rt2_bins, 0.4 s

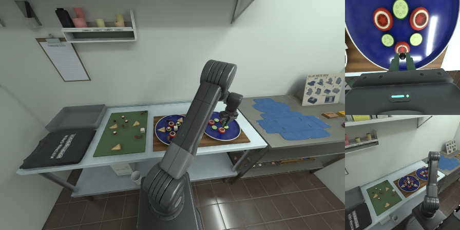R 452 -465 91, 0 0 -100, 1 -100 0, 18. Base. Head -7 42. Camera -85 -13 718, 74 -9 -67, -12 -99 0

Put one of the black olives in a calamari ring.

0 127 128 115 128 128 128 216 128 128 128 128 128
